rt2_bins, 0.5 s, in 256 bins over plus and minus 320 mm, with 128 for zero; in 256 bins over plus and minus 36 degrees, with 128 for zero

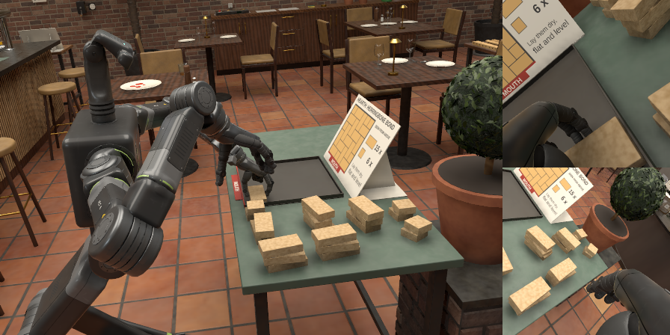R 331 -290 349, 0 0 -100, 94 35 0, 96, tips 15 -12 123, 21 106 124, 4 106 125, -13 107 122, -28 104 102. L 452 224 28, -2 0 -100, -100 9 2, 57, tips 15 -10 124, 24 -82 125, 6 -82 125, -10 -43 56, -22 -42 51. Base. Camera 198 -1231 783, 15 90 -41, 98 -19 -7

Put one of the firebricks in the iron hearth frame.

0 128 128 128 128 128 128 0 128 128 128 128 128 128 128 128 128 128 128 128 128 128 128 121 128 129 128 136 128 85 128 129 128 128 126 128 128 126 128 129 129 131 128 129 131 128 128 128
